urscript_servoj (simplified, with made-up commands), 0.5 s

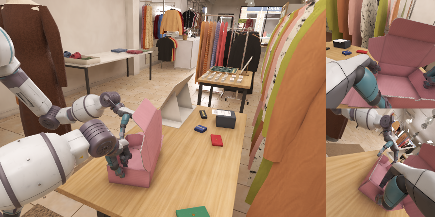R joints 80 45 -58 98 84 -57 -47, 748 -120 67, 22 5 -98, 13 99 8, 10, tips 22 37 152, 23 80 154, 9 54 89. L joints 43 21 -11 109 40 -60 38, 761 108 75, 16 -67 -72, -99 -12 -11, 108, tips 21 7 153, 31 -122 156, 6 -121 154. Torso joints 418. Base. Camera 885 -743 581, 0 92 -38, 100 1 4
right: servoj([1.3953, 0.7920, -1.0088, 1.7148, 1.4647, -0.9974, -0.8225])
right: rq_move(234)
right: set_thumb([0.022, 0.037, 0.152])
right: set_index([0.023, 0.080, 0.154])
right: set_middle([0.009, 0.054, 0.089])
left: servoj([0.7528, 0.3596, -0.1905, 1.9004, 0.6975, -1.0452, 0.6601])
left: rq_move(23)
left: set_thumb([0.021, 0.007, 0.153])
left: set_index([0.031, -0.122, 0.156])
left: set_middle([0.006, -0.121, 0.154])
set_torso([0.418])
set_base([0.000, 0.000, 0.0000])

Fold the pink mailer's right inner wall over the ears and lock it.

right: servoj([1.3702, 0.8019, -0.9847, 1.7102, 1.5087, -0.9685, -0.8612])
right: rq_move(240)
right: set_thumb([0.022, 0.038, 0.152])
right: set_index([0.024, 0.076, 0.153])
right: set_middle([0.009, 0.054, 0.090])
left: servoj([0.7572, 0.3553, -0.1887, 1.8906, 0.6958, -1.0594, 0.6758])
left: rq_move(25)
left: set_thumb([0.021, 0.006, 0.152])
left: set_index([0.016, -0.137, 0.148])
left: set_middle([0.011, -0.110, 0.155])
set_base([0.000, 0.000, 0.0001])
